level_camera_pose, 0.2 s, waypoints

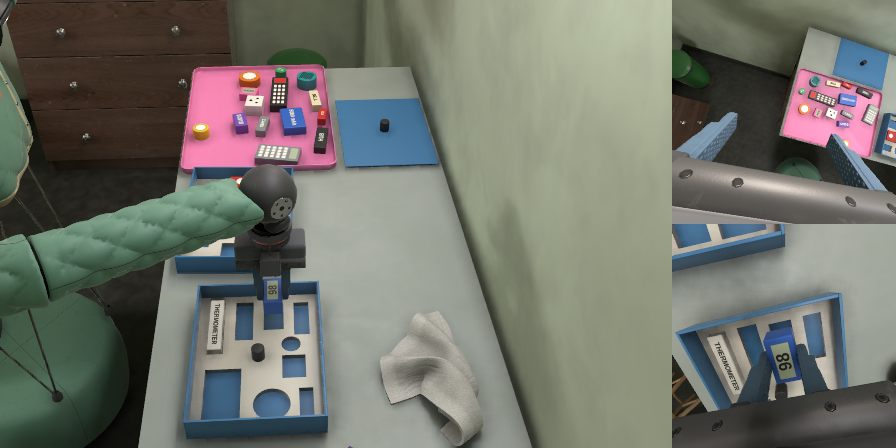R -92 886 870, 0 100 0, 100 0 7, 31. L -329 487 1803, 43 90 6, 14 0 -99, 110. Base. Camera 966, 1 65 76, 100 -2 0
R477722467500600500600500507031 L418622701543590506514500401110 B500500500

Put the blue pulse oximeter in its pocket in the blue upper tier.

R477725467500600501600500507021
